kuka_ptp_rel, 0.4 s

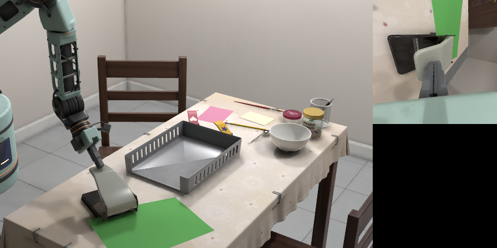R joints -17 47 9 135 39 -50 84, 504 121 108, 69 -14 -71, 70 -15 70, 0. Torso joints 193. Camera 1554 -1029 995, -50 76 -43, 83 56 2

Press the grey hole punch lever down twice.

PTP_REL {A1 -0.54, A2 4.89, A3 0.34, A4 -1.06, A5 -1.13, A6 -3.51, A7 2.19}
GRIP(1.3)
